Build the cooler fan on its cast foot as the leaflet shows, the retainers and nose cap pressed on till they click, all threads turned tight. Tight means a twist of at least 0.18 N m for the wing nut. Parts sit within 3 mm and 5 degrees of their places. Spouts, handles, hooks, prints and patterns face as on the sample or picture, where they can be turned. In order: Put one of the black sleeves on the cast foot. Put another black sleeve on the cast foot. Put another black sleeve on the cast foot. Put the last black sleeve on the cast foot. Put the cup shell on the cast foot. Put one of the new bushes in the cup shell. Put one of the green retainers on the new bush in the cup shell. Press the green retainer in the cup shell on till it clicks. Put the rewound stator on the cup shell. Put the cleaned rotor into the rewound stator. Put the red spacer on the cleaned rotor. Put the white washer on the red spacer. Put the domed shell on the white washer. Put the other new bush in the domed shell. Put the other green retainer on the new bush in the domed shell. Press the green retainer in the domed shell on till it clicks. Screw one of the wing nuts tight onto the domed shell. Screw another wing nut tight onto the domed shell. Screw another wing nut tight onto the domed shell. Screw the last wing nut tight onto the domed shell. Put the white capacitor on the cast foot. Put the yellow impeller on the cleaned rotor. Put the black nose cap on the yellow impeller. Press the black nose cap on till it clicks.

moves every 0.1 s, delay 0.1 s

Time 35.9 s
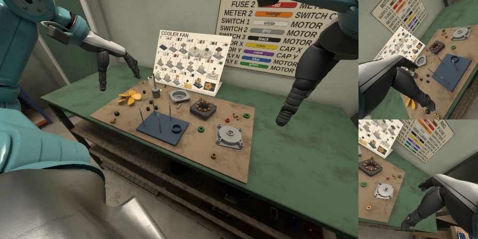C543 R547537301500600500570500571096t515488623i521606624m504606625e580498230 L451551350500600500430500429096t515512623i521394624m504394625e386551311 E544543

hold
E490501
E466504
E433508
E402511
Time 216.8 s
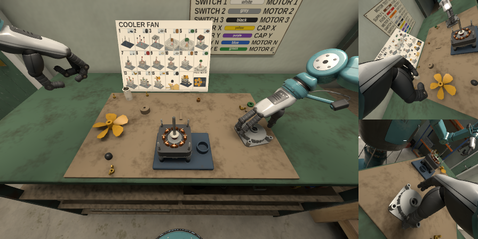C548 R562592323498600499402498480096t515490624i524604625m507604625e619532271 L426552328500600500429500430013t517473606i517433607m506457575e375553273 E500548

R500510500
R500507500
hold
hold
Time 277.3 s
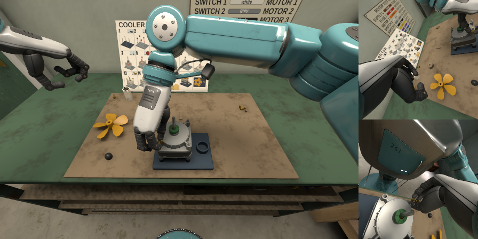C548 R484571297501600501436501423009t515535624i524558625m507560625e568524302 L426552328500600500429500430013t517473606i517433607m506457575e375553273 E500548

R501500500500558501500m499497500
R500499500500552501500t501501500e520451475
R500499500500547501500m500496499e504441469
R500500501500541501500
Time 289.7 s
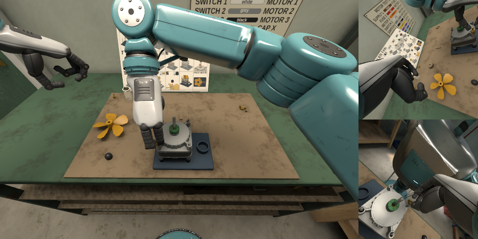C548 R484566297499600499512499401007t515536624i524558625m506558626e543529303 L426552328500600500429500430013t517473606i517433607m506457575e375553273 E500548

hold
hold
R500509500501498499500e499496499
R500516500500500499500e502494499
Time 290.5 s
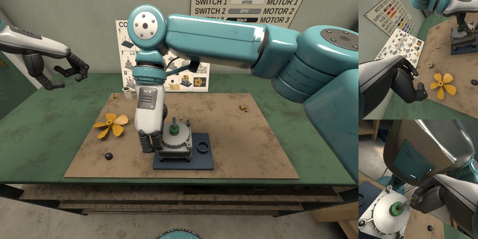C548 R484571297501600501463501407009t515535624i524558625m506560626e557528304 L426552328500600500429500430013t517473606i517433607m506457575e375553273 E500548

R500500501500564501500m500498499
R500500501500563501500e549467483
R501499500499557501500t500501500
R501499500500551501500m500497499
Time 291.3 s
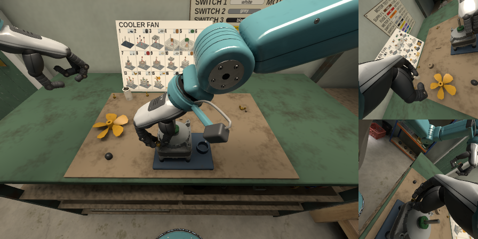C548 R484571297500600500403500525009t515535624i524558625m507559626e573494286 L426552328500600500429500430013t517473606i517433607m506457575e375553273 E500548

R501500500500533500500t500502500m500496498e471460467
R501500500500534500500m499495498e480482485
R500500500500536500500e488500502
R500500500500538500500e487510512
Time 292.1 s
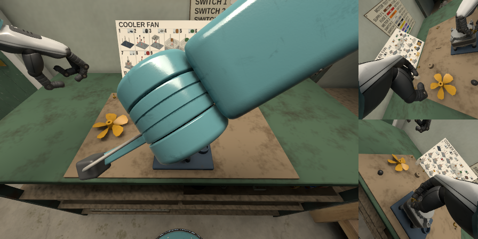C548 R484571297500600499491501600008t515535625i524558625m506558625e551491286 L426552328500600500429500430013t517473606i517433607m506457575e375553273 E500548

R500492499501518500500m500496499
R501485500500472500500t501502499
R502486500500445500500
R502494500501439500500t500499500m500500499e561522513
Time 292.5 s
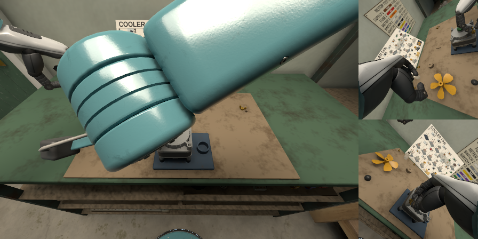C548 R483566296500600499475501597004t515537624i524558625m506554624e558497291 L426552328500600500429500430013t517473606i517433607m506457575e375553273 E500548

R500500501501442500500m500503501e554527511
R500500501500445500500
R501500500500449500500
R501500501500452501500
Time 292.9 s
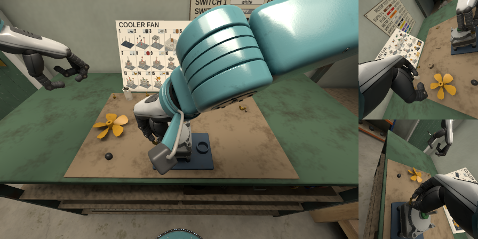C548 R484566297501600500413500550007t515536624i524558625m506557625e577509295 L426552328500600500429500430013t517473606i517433607m506457575e375553273 E500548

R500500501500453500500m500501500
R500500501500452500500
R500500501500451500500
R500501501500448500500
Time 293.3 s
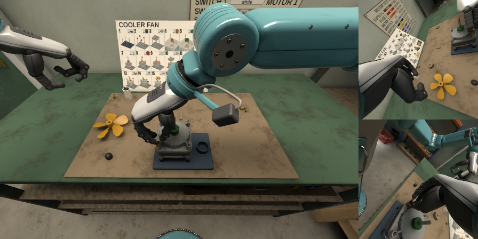C548 R484566297500600500401500485007t515536624i524558625m506558625e578524300 L426552328500600500429500430013t517473606i517433607m506457575e375553273 E500548

R500501500500443500500e465528514
R499501500500439500500
R499500500501438500500
R499500500501438500500e442505503
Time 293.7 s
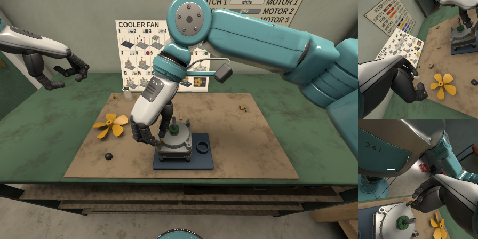C548 R484566297500600500445499416007t515536624i524558625m506558625e561534305 L426552328500600500429500430013t517473606i517433607m506457575e375553273 E500548

R499500499501437500500e441490497
R499500499501446500500e454477492
R500500500501470499500
R501500501501490499500
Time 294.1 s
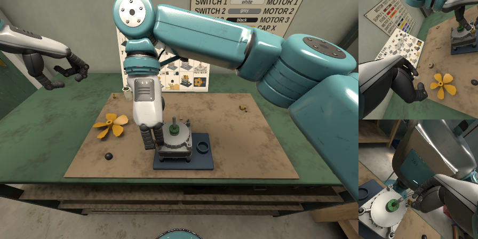C548 R484566297499600499512499401007t515536624i524558625m506558625e543529303 L426552328500600500429500430013t517473606i517433607m506457575e375553273 E500548

hold
hold
R500509500501498499500e500496499
R500516500501500500500e502495500
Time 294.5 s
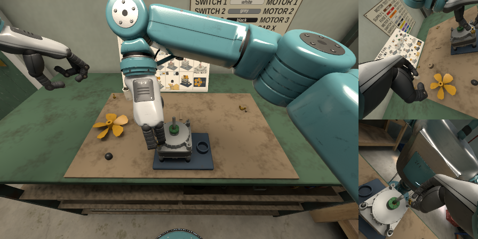C548 R484568297500600500515500401007t515536624i524558625m506558625e543529303 L426553328500600500429500430013t517473606i517433607m506457575e375553273 E500548

R500513500500521500500
R501505500500546500500
R501501500500560500500
R501500500500563500500e560488496
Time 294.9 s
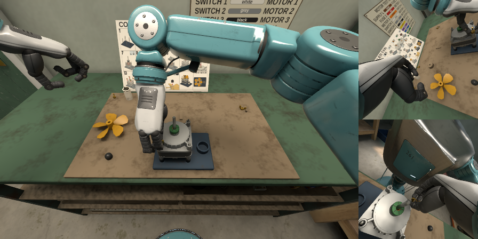C548 R484571297500600500463501407009t515535625i524558625m506560626e557528304 L426552328500600500429500430013t517473606i517433607m506457575e375553273 E500548

R500500501500564501500
R500499501500563501500m500497500e550468483
R501499500500557501500m500497499
R500499500500551501500m500496499e518450475
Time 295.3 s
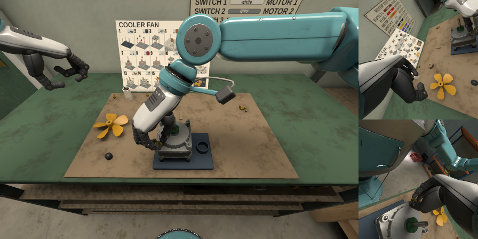C548 R484571297501600501405501468009t515535624i524558625m507560626e576516299 L426553328500600500429500430013t517473606i517433607m506457575e375553273 E500548

R500500500500545501500
R501500500500539501500e491443468
R501500500500534501500t500501500m499496498
R500500500500532500500e469445459
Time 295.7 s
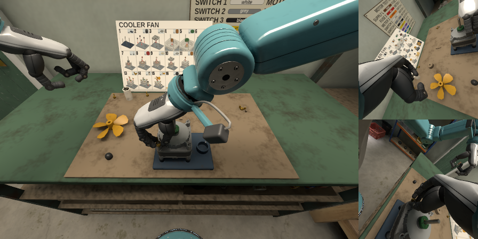C548 R484571297500600500403500524009t515535625i524558625m507559626e573494286 L426553328500600500429500430013t517473606i517433607m506457575e375553273 E500548

R501500500500532500500e469458464
R501500500500533500500t501502499m500496498e478479481
R501500500500534500500e488498500
R500500501500536500500m500495498e489508511
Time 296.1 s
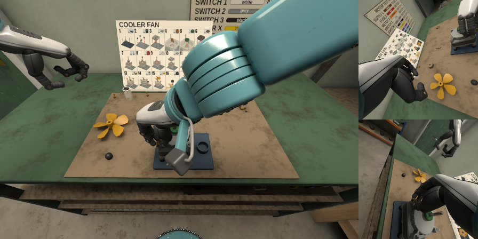C548 R484571297500600500424500565008t515536624i524558625m507559626e564483278 L426552328500600500429500430013t517473606i517433607m506457575e375553273 E500548

R500500501500544500500e480515518
R500500500500554500500e468521524
R500499500500561500500t500502500e454518517
R500499500500561500500e451522514
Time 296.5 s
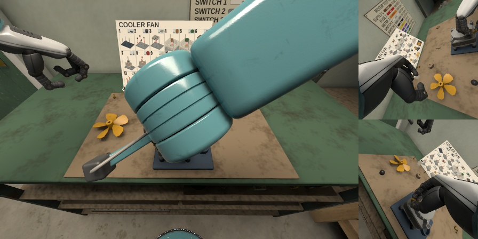C548 R483571297500600499486501599009t515534624i524558625m507558625e552490285 L426553328500600500429500430013t517473606i517433607m506457575e375553273 E500548

R500494499501528499500t500503500
R501486499500480499500m499495498
R503485499500449500500
R503492499500439501500t500500499
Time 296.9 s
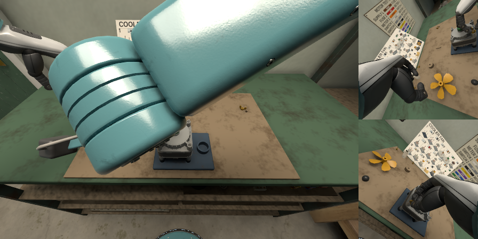C548 R484567296500600499480501598004t515537624i524558625m506555624e556495290 L426552328500600500429500430013t517473606i517433607m506457575e375553273 E500548

R501499501500440500500t500499500m500502501e558528513
R500500502501444500500m501503501
R500500501500448501500m501503501
R500500500500451501500
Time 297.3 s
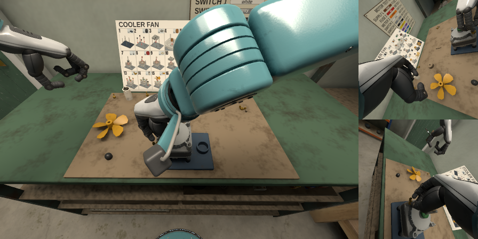C548 R484566297501600500415501553006t515536624i524558625m507557625e576508294 L426552328500600500429500430013t517473606i517433607m506457575e375553273 E500548

R500500501500453501500
R500500501500453500500m500501500
R500500501501452500500
R500501501501449500500
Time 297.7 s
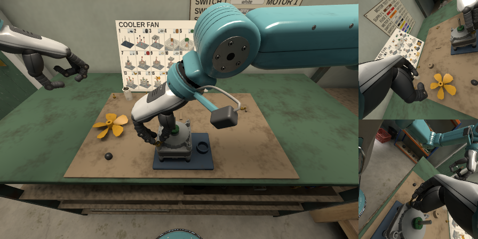C548 R484566297500600500401500489007t515536624i524558625m507558625e579523300 L426552328500600500429500430013t517473606i517433607m506457575e375553273 E500548

R500501501500444500500e469529514
R500500500500440500500
R499500499501438500500
R499500499501437500500e440508505
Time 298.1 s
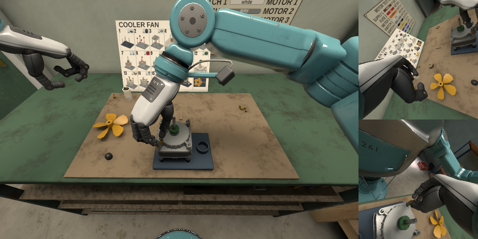C548 R484567297500600500441500419007t515536624i524558625m507558625e563534305 L426552328500600500429500430013t517473606i517433607m506457575e375553273 E500548

R499500500501437500500e442493498
R499500500501443499500e450478492
R500500500501465499500
R500500500501487499500
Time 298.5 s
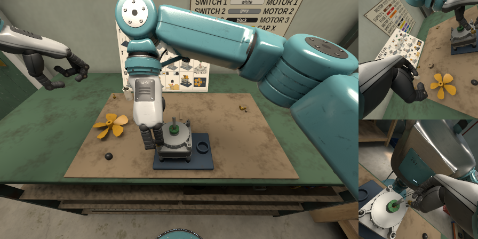C548 R484567297499600499511499401007t515536624i524558625m507558625e544529303 L426553328500600500429500430013t517473606i517433607m506457575e375553273 E500548

hold
Re501495499
R500500500
hold
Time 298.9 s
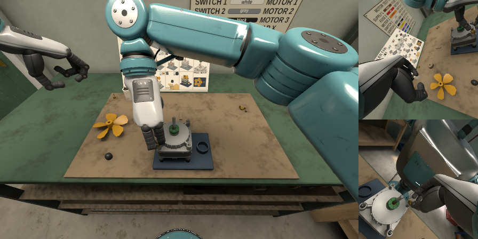C548 R484566297500600500513500401007t515536624i524558625m507558625e543528303 L426552328500600500429500430013t517473606i517433607m506457575e375553273 E500548

hold
R494500498500496500500
R486501494500490500500e479492494
R485504493500490500500e480491493
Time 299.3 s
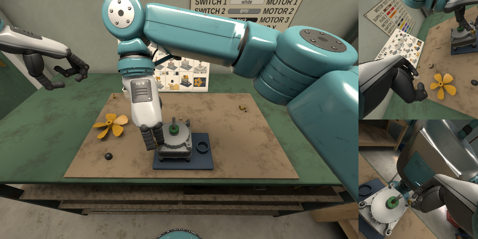C548 R481567296500600500519500402007t515536624i524558625m507558625e539527302 L426552328500600500429500430013t517473606i517433607m506457575e375553273 E500548

R492509497
R498510500
R500509501500500500500
R499505502500501500500
